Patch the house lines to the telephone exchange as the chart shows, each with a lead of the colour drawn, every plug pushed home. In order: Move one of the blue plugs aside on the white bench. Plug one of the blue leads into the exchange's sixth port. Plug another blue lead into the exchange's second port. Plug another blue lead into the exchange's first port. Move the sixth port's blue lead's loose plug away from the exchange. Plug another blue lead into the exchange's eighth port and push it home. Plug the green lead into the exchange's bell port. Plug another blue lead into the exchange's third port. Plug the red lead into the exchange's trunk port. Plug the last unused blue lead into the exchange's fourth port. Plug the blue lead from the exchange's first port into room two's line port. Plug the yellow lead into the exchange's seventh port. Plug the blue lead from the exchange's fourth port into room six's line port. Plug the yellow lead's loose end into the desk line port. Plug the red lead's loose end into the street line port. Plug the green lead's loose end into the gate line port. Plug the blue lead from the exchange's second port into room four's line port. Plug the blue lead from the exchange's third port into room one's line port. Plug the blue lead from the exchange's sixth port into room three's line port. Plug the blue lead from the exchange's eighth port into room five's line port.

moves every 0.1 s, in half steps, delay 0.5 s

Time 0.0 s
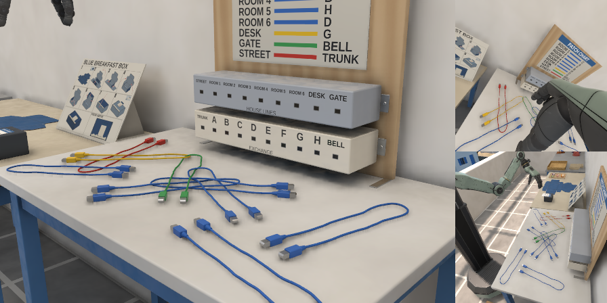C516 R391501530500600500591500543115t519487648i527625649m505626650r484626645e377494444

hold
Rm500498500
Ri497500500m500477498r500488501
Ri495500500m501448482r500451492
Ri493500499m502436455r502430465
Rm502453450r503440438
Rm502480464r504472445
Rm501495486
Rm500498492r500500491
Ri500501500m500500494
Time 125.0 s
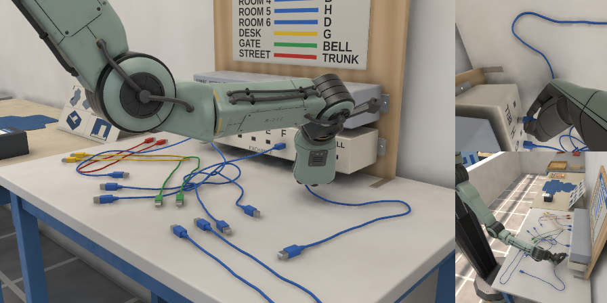C516 R545576500497517599500599483000t518543648i522570650m508553576r486551568e468525407

Rm500501499
hold
hold
R496500498
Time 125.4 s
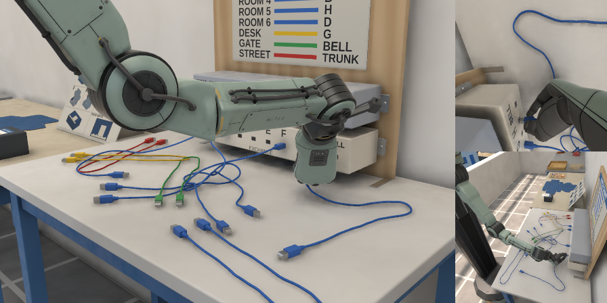C516 R545576500497517599500599483000t518543648i522570650m508553576r486551568e468524407

R491500491
R487502487t503512497i502488496r500501499
R487500487t502507499i501493498
R489500491t502506498m500500501
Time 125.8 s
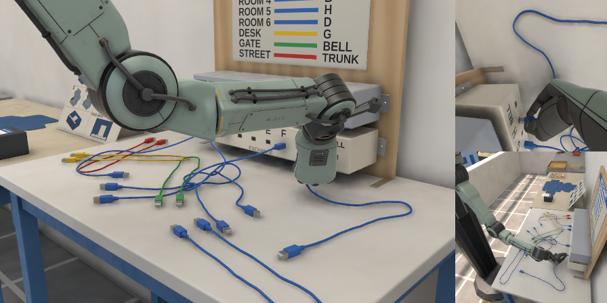C516 R545576500497517599500599483000t517544648i521570650m508554575r486551568e468524407

Rt503507498r500499501
hold
hold
hold
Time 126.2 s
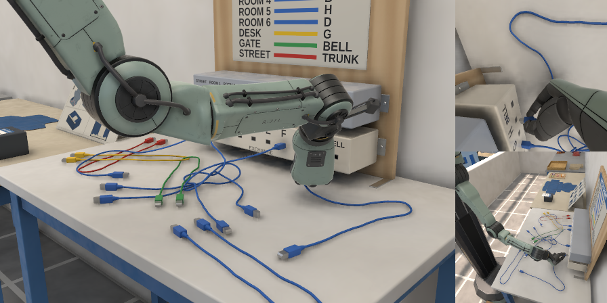C516 R543576498497517599500599483000t517543648i521570650m508554575r486552567e466526406

hold
hold
hold
hold
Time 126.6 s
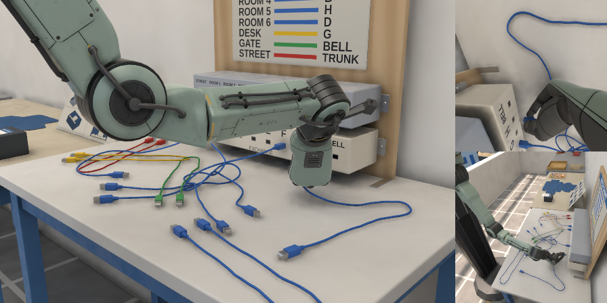C516 R542576498497517599500599483000t518543648i521570650m508554576r486551568e464527405

hold
hold
hold
hold
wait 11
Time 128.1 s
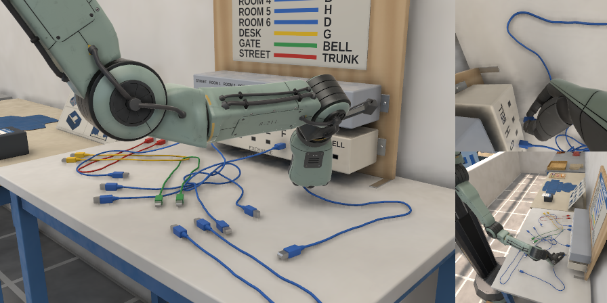C516 R542576497497517599500599483000t518543648i521570650m508554576r486551568e464527405

hold
hold
hold
hold
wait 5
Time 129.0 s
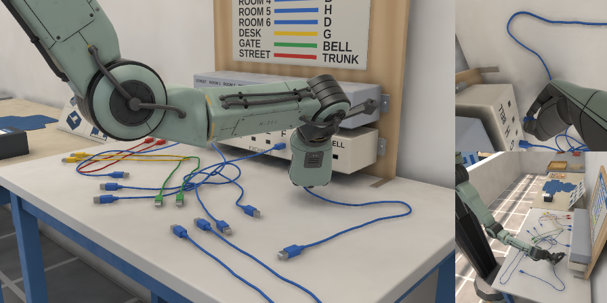C516 R542576498497517599500599483000t518543648i521570650m508554576r486551568e464527405

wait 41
R502500500502502502500
R502500500502506502500
R502498500502508502500
R502498502504508502500
R502498502504508502500
R502500502504508502500
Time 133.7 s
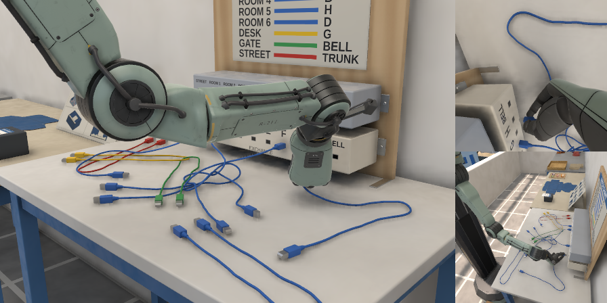C516 R542576497497517599500599483000t518543648i521570650m508554576r486551568e464527405

R502498502504508502500
R502498500502508502500
R502498500502506502500
hold
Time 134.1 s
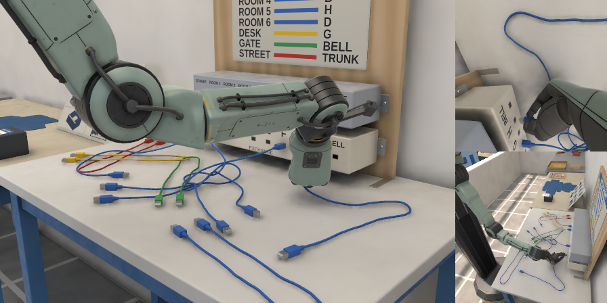C516 R543576498502514599497599486000t518543648i521570650m508554576r486551568e463528404

R500500500500500500500
hold
hold
hold
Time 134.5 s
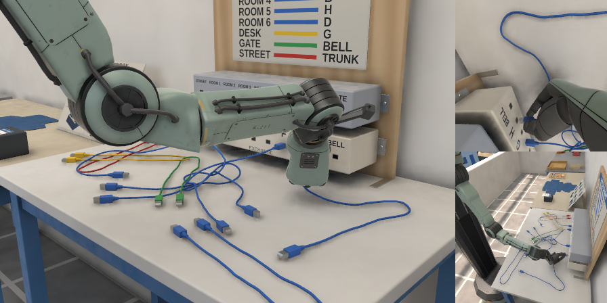C516 R543576498508513599494599488000t518543648i521570650m508554576r486551568e462528404

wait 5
R502500502
R505502507
R507502509500498500500
R507500507
R507498507
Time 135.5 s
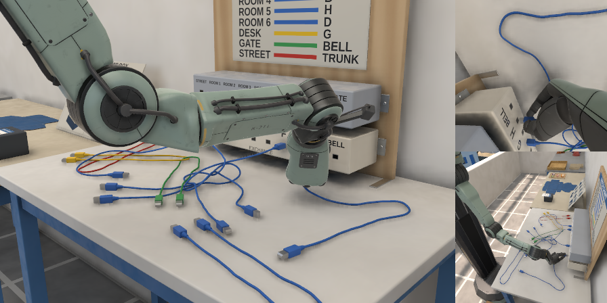C516 R544575498508512599494599488000t518543648i521570650m508554576r486551568e462528404

R507500507
Rt502509498i501491498
Rt503510497i502489497
Rt503512497i502487496
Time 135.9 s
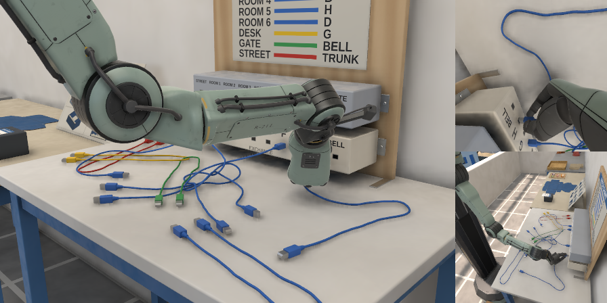C516 R545576500507512599494599488000t518543648i521570650m508554576r486551568e464527405

Rt503513496i503485495
Rt503517495i503482494
R503498506498502500500t505528489i505471487m500499501r500500501
R505498507498502502500t506538482i507461480
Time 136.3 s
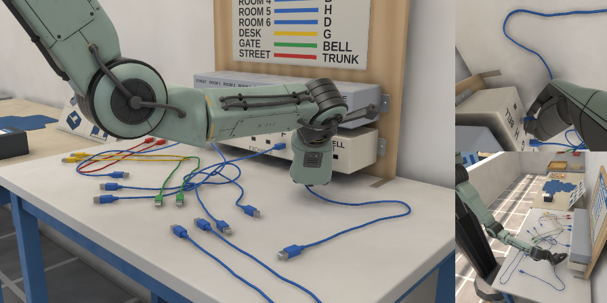C516 R545576500507512599494599488000t518543648i521570651m508554576r486551568e465527406

R505496509498500504500t507538482i507461479r500501500
R507496509m500500499
R507496511496500502500r500500499
R507496513496500502500i508460479r500500499
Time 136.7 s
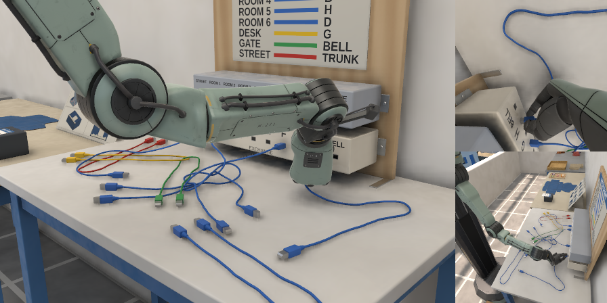C516 R546576500508513599494599488000t518544648i522570651m508554576r486551568e465527406

R509496515498500502500
R512496519498500502500
R514494522498502502500
R515494526498502502500
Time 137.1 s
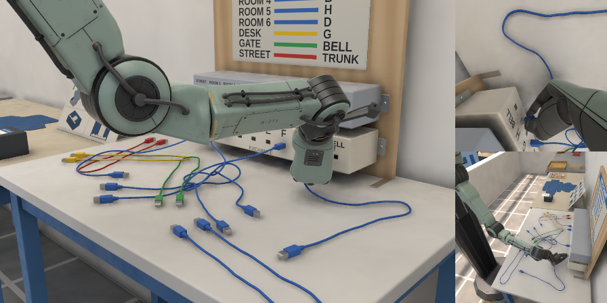C516 R546576500507515599491599485000t516546648i522570651m508554576r486552568e466525407

R517492528498500500500
R513492526498500500500
R510498521502500496500
R505504515507500491500
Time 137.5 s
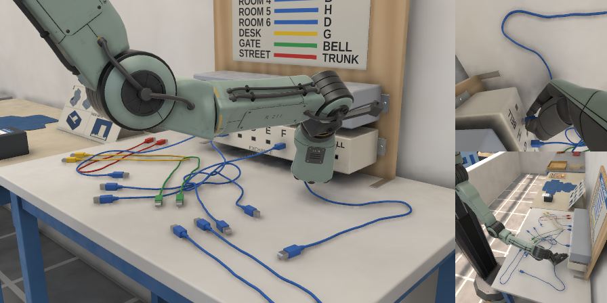C516 R546576500507518598489598483000t515547647i521571651m508554576r486552567e468524408

R503504512
hold
R505502515500502496500
hold
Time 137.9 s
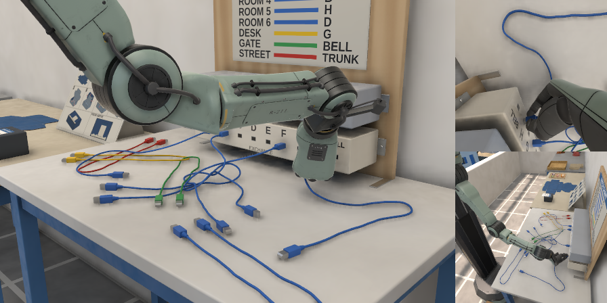C516 R547575501506519598487597482000t514548647i521572651m508554576r486552567e470523409

hold
R503502510500500500500
R502502504t508528488i507466484m500500502r500499502
R500502504t505508497i502486494m500500505r500497507
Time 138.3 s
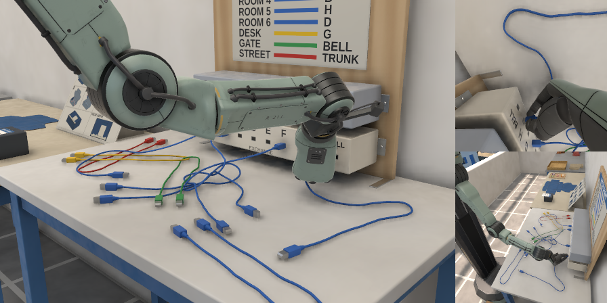C516 R547576501507516598490598485000t515547647i521571651m508554576r486552567e468524408

Rt504490501i500504499m499499512r500498508
R500500502t504487501i499508499r500499507
Rt504486502i499509500m499500508r500499506
Rt501492501m500501505
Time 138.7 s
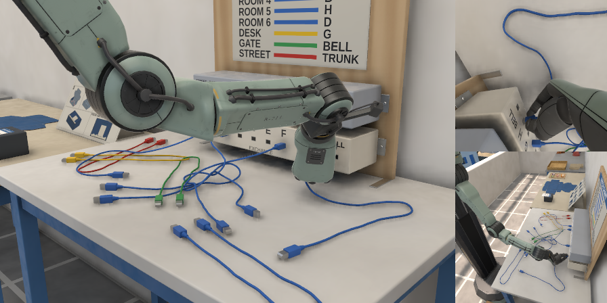C516 R547576501507516599490598485000t516547647i521571651m508554576r486552567e467525408

R498500498t500498500i500502500m500500502
R496500496502496498500r500500501
R494502495504494498500t500501500
R492502495504494500500m500500499
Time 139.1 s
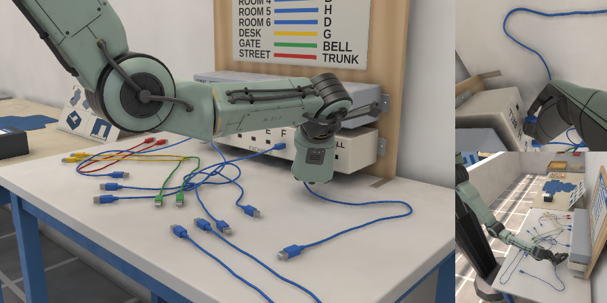C516 R547576501507516598491598485011t520535648i521577650m508553588r486549577e467525407

R492502495504494500500
R492502495506492499500
R492502495506492499500
R492502495506494499500
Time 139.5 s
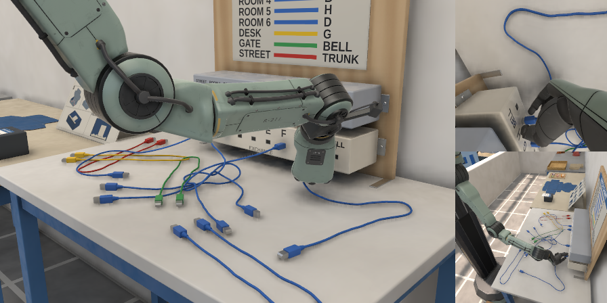C516 R546576500506515599492599486014t520533648i521579650m508553590r486548579e467525407

R492502495506494501500
R492504495506492501500
R492502495506492499500m500499500
R492502495504494498500
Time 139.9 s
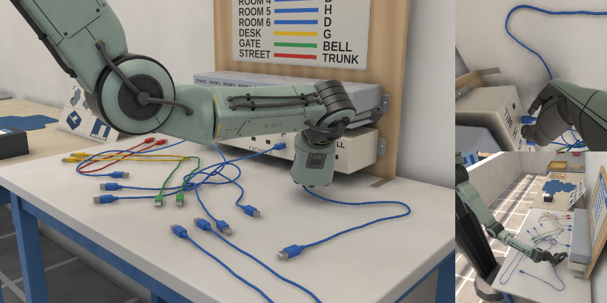C516 R544576499501511599493599489014t520533649i521579650m508553590r486548580e467525406

R492500497504494500500
hold
hold
R500500500
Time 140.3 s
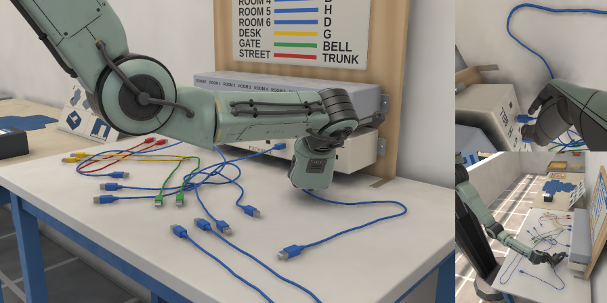C516 R542576498495506600494600494014t520533649i521579650m508553589r486548580e468525405

Rm500501500
hold
hold
hold
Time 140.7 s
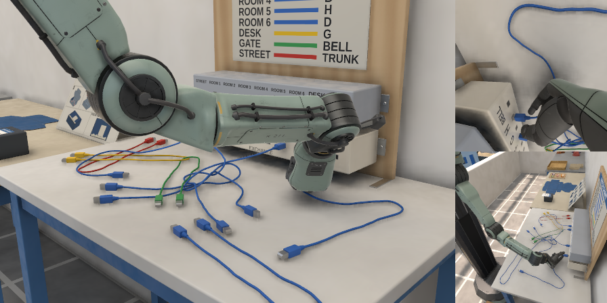C516 R541576498492504600494600496014t520533649i521579650m508553589r486548580e468525405

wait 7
Rm500500501
hold
hold
hold
R500504498
R502506498502500500500
R502504498
hold
Rm500500499
hold
Ri500501500
Rt500504500i500497500
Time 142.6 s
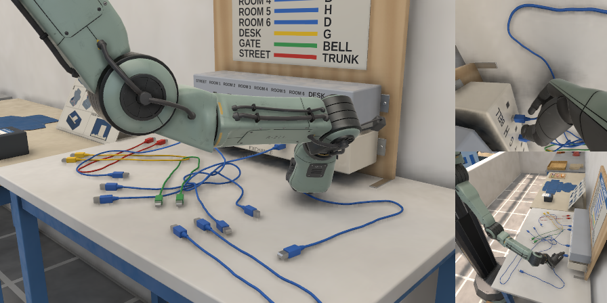C516 R541577498492503600494600496014t520533649i521579650m508552590r486548580e468525405

Rt500505500
Ri500496500
Rt500504500i500496500
Rt499504500i500496500
Rt499504500i500496500
Rt500504500i501496500
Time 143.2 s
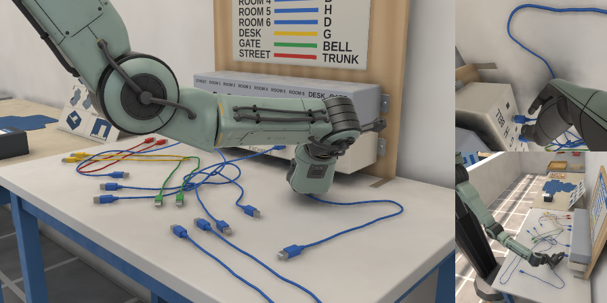C516 R542577498492503600494600496013t520534649i521579650m508552589r486548580e469525405

Rt500504500i500496500
Rt501500500i500496500
Rt500499500i500496501
Ri500496500
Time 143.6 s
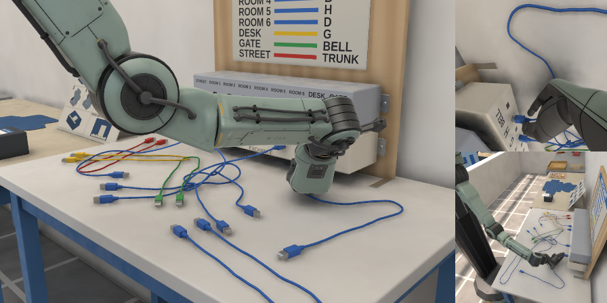C516 R542577498492503600494600496004t519540649i521574650m508552589r486548580e469525405

Ri501494500
Ri501493499
Rt501504499i501496499
Rt502519494i503483493m500500498r500500498
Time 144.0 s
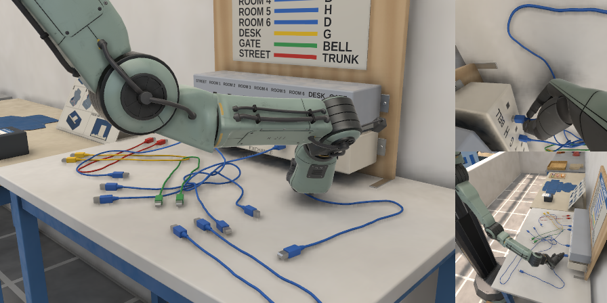C516 R542577498492503600494600496000t519542649i522569650m508552589r486548580e468525405

Rt504531488i506472486m500500496r500500496
Rt504537483i507465481
Rt505537483i507465481m500500496r500500496
Rt505537483i507465481m500500496r500500497
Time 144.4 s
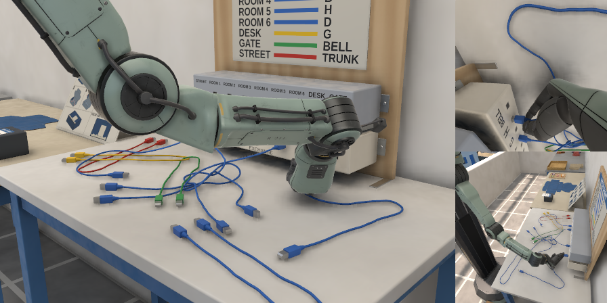C516 R541577498492503600494600496000t519541649i522565651m508552589r486548580e468525405

Rt505537483i507464480m500500496r500500497
Rt506538482i508463479m500500496r500501497
Rt507532484m500500496r500501497
Rr500501497
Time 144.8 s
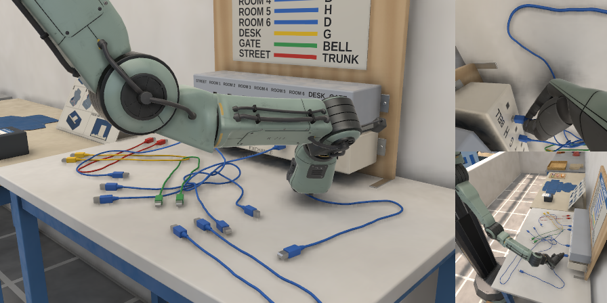C516 R541577498492503600493600496000t519544648i522563650m508552585r486548576e469525405

R502498500500500500500t509532484i507467481m500500497r500501497
R502496502498500502500m500501497
R502494502496500504500r500501498
R502492502498500504500t510533484i507466480r500502499
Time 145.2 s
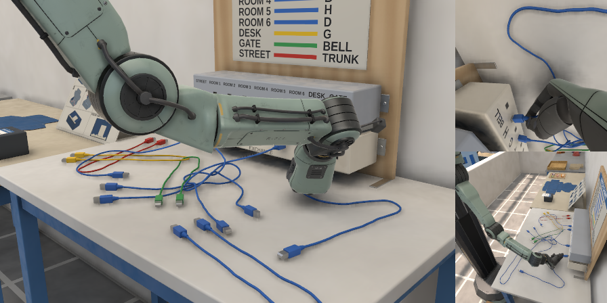C516 R541577497492503600493600496000t516551646i523558648m508553580r486549572e468525405

R502492502498500504500
R504492502498502504500
R504492500498502504500
R504492500496500502500
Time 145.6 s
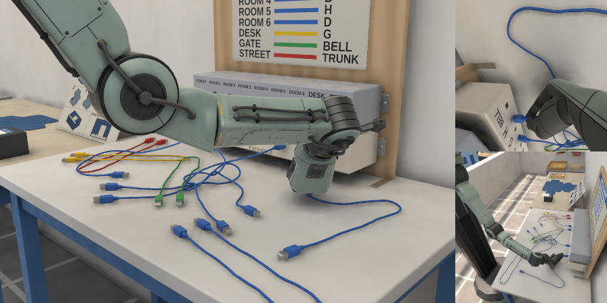C516 R541577497491505600492600495000t514551646i523558649m508553576r486550568e469525405

R504490502496500502500
R504490502498500504500i507465480
R508492505
R511492507500500502500
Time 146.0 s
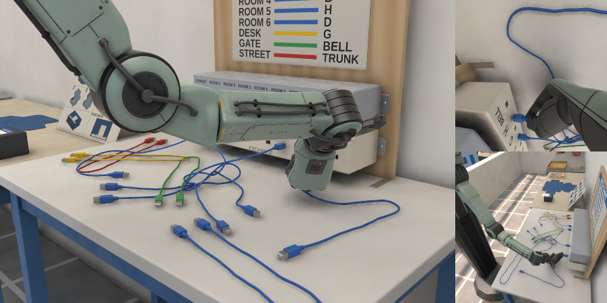C516 R541576498492506599490599493000t513551646i523558649m508554576r486552568e469524405

R515492512t510533484
R518494516t511534484i508464479
R522492520
R526492523
